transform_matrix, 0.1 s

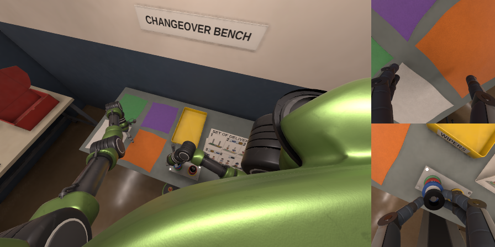R 251 -26 147, 2 -3 -100, -10 -99 3, 33, tips 0 -25 145, 12 25 146, -12 25 146. L 598 220 99, 0 0 -100, -100 0 0, 126, tips 0 75 145, 12 -74 147, -12 -74 147. Base. Head -22 62. Camera 93 -24 957, 43 -17 -88, -37 -93 0
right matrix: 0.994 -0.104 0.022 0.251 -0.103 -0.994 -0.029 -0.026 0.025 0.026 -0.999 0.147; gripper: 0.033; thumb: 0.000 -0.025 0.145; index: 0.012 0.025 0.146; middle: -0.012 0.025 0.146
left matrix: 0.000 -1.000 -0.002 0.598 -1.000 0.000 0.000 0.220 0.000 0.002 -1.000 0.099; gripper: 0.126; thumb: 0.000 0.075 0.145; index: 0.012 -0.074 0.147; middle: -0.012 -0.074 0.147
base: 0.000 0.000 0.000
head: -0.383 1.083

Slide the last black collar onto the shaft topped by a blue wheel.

right matrix: 0.994 -0.104 0.022 0.252 -0.103 -0.994 -0.029 -0.026 0.024 0.026 -0.999 0.136; gripper: 0.018; thumb: 0.000 -0.013 0.141; index: 0.012 0.014 0.144; middle: -0.012 0.016 0.144
left matrix: 0.000 -1.000 -0.002 0.599 -1.000 0.000 0.000 0.220 0.000 0.002 -1.000 0.098
